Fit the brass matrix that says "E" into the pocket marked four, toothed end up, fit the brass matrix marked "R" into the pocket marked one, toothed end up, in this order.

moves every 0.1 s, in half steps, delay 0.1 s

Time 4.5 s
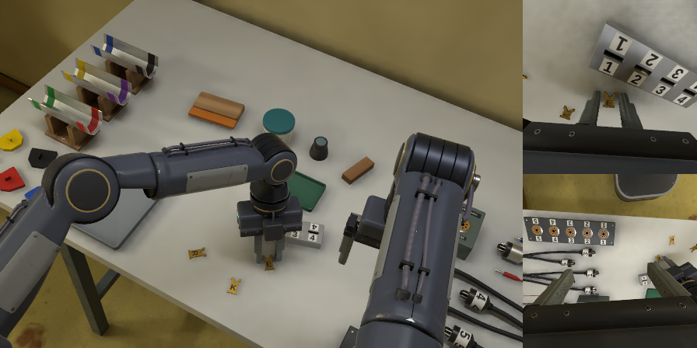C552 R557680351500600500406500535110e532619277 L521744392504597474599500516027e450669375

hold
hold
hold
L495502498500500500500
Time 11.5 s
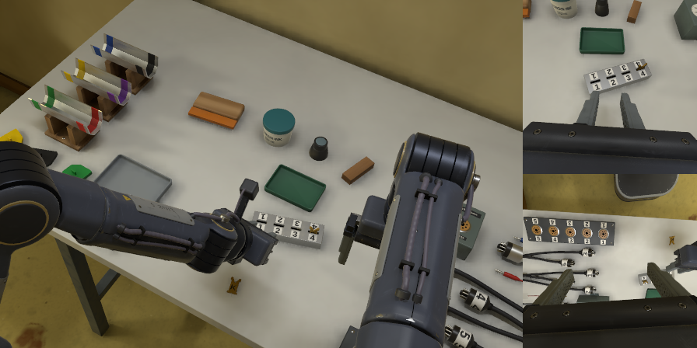C552 R557680351500600500406500535110e532619277 L517728397539576552581499441031e443630344

L441496494468532530500e398528596
L439496495465536533500
L440502492463538539500
L442508491463542546500
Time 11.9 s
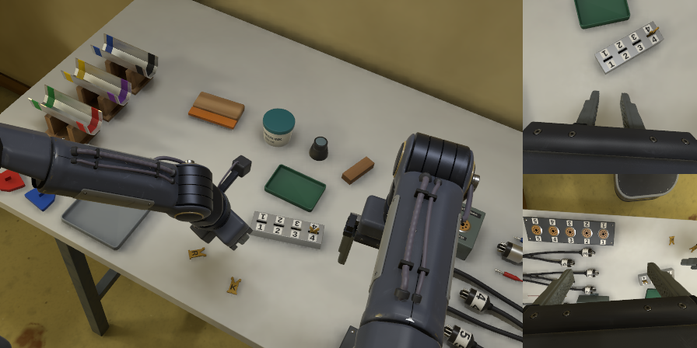C552 R557680352500600500406500535110e532619277 L505727396529592525566500425031e422634363

L447512493466542548500
L459514494473538545500e529552539
L467514492479534539500e523576555
L469516496483530538500e512610572
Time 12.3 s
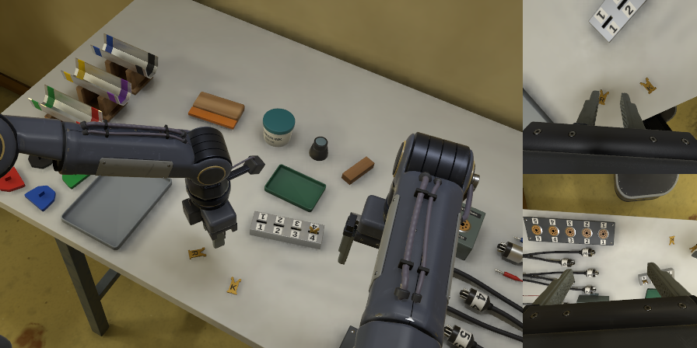C552 R557680352500600500406500535110e532619277 L495729395501600501542500409031e422643372

L471518501488524533500e511636575
L476516501492520529500e514644563
L482516500495514521500e516622541
L488516499497506513500e513580521
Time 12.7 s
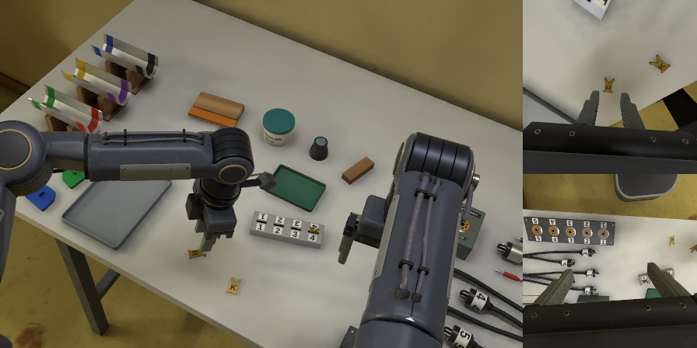C552 R557680352500600500406500535110e532619277 L490733395479598494525500403031e425668387

L495512498e508538507
L497506499
hold
hold
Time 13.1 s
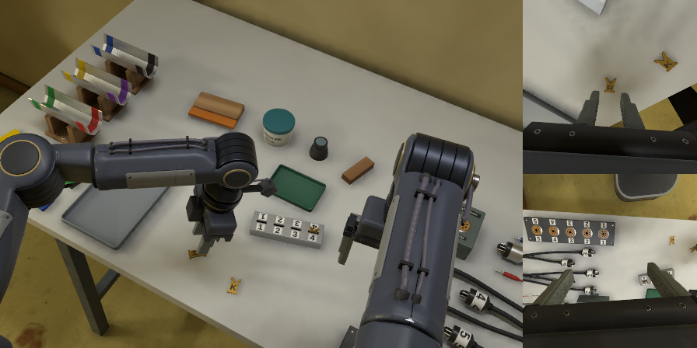C552 R557680351500600500406500535110e532619277 L489735395475597494524500403031e426679389

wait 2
L499508498
L499520498500502500496
L499532498
L499536498
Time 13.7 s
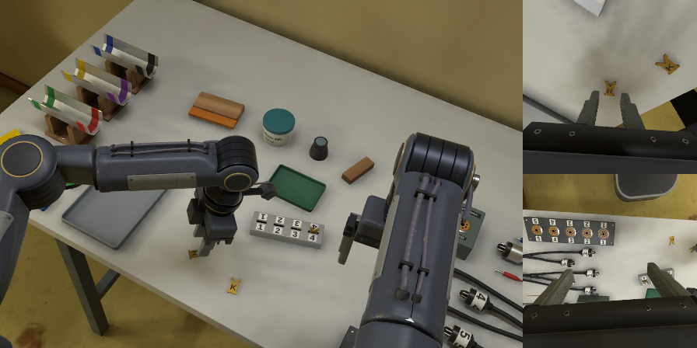C552 R557680351500600500406500535110e532619277 L489738395475597494523500403031e426679389

L499530498499500498500
L499520498
L497512499
L500506500
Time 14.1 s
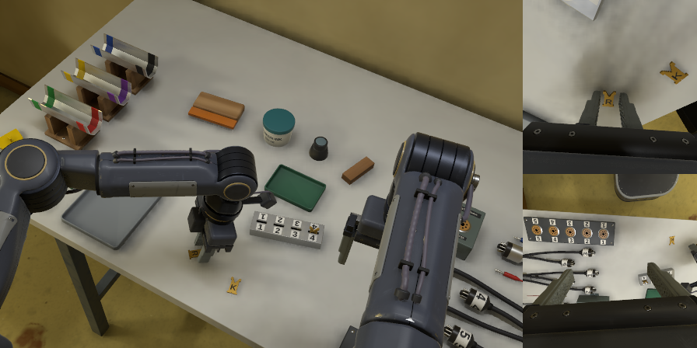C552 R557680352500600500406500535110e532619277 L490744395475597494523500403027e426682390

L500502500
L500502500500500500488
hold
hold
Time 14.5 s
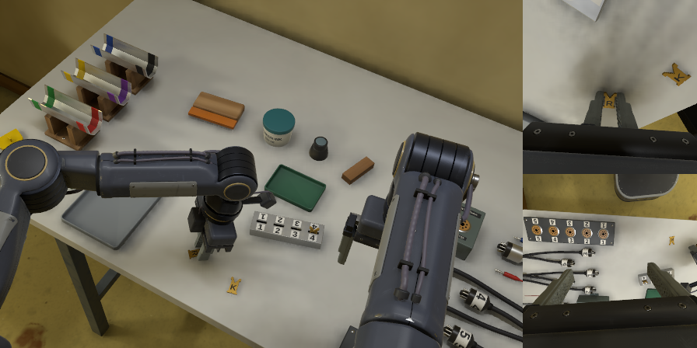C552 R557680352500600500406500535110e532619277 L490744395475597494523500403018e427683390

hold
L496502497500500500495
hold
hold
hold
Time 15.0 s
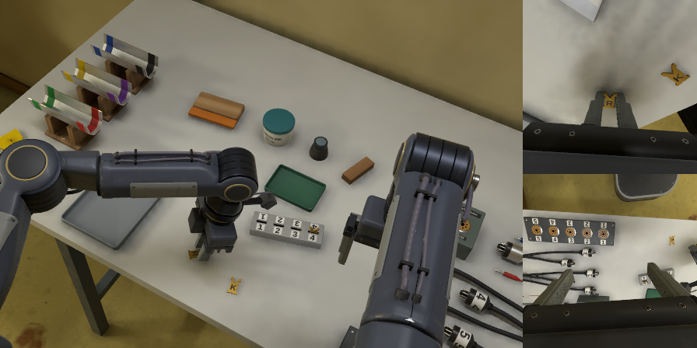C552 R557680351500600500406500535110e532619277 L490744395475597494523500403018e427683390

L499496498499500498500
L499490498502498495500
L500476500504490487500e476494505
L505464502509482478500e459490507
L511456504515474463500
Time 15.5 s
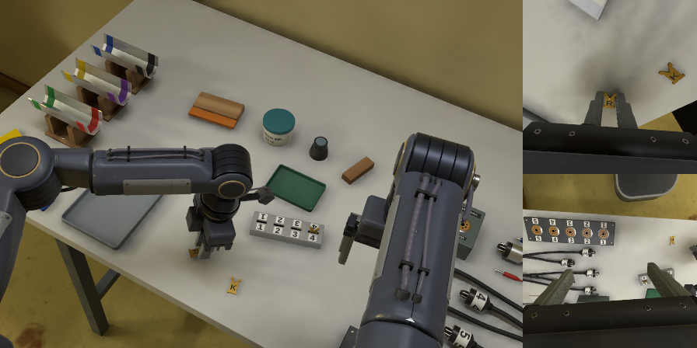C552 R557680352500600500406500535110e532619277 L490741395481598495528500404018e424682390

L516454505521466453500
L523458511527460446500
L532470515532458448500e437486500
L539480521537458450500e462492499
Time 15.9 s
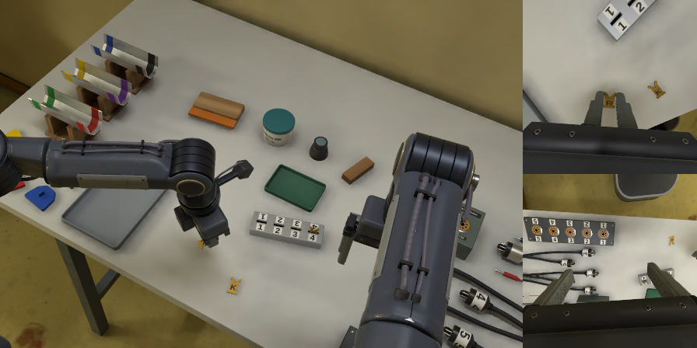C552 R557680351500600500406500535110e532619277 L494733397514598511551502414018e410677392

L545486522540456451500e487490497
L547490521545456455500e513492498
L547492523548456458500e542500499
L546494524553456462500e571512498
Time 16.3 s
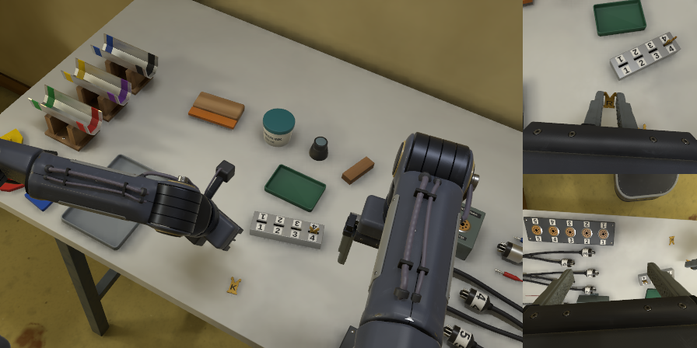C552 R557680352500600500406500535110e532619277 L504730402536581546576503435018e406675391

L544494525555454466500e594522495
L541494524555456470500e614536487
L538496523555458475500e622524475
L530502519547466483500e613510466
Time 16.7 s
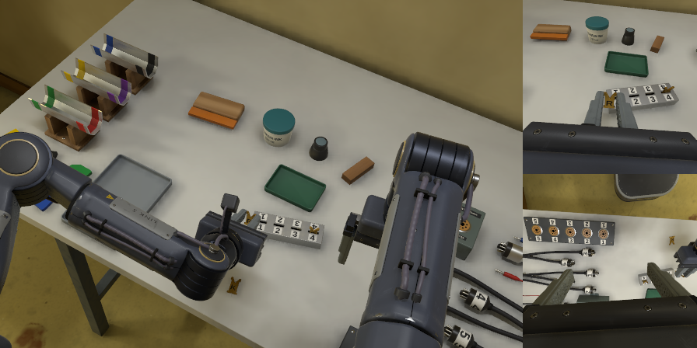C552 R557680352500600500406500535110e532619277 L513729407531548582593502463018e423679390

L520502512535474489500e591498463
L511504508521484494500e562494471
L504506503510492497500e532496484
hold
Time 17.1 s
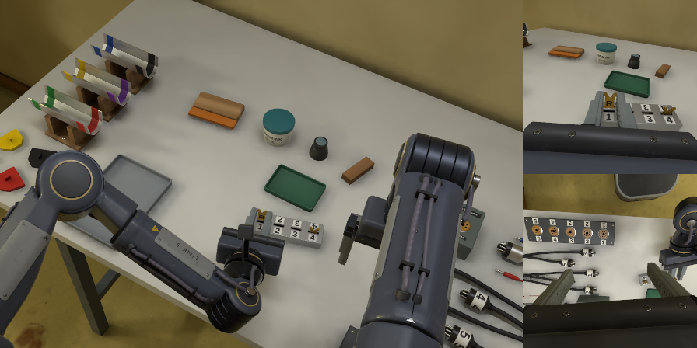C552 R558680351500600500406500535110e532619277 L518730409520526594598501479018e442679383

L497502499e508490494
hold
L497498499
hold
